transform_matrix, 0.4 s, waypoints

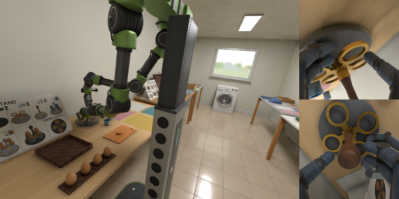R 599 -15 984, -1 0 -100, -93 36 0, 44, tips 0 -32 145, 12 29 146, -12 30 146. L 572 51 871, 59 -25 -77, 78 42 46, 45, tips 0 32 146, 12 -31 147, -12 -30 147. Base. Camera -336 763 1381, 42 -87 -26, -88 -46 11
right matrix: -0.362 -0.932 -0.007 0.599 -0.932 0.362 -0.005 -0.015 0.007 0.005 -1.000 0.984; gripper: 0.044; thumb: 0.000 -0.032 0.145; index: 0.012 0.029 0.146; middle: -0.012 0.030 0.146
left matrix: -0.206 0.779 0.592 0.572 0.872 0.421 -0.251 0.051 -0.444 0.465 -0.766 0.871; gripper: 0.045; thumb: 0.000 0.032 0.146; index: 0.012 -0.031 0.147; middle: -0.012 -0.030 0.147
base: 0.000 0.000 0.000

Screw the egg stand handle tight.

right matrix: 0.159 -0.987 0.004 0.601 -0.987 -0.159 0.001 -0.016 0.000 -0.004 -1.000 0.984; gripper: 0.045
left matrix: -0.206 0.779 0.593 0.570 0.875 0.418 -0.245 0.052 -0.439 0.468 -0.767 0.863; gripper: 0.056; index: 0.012 -0.051 0.149
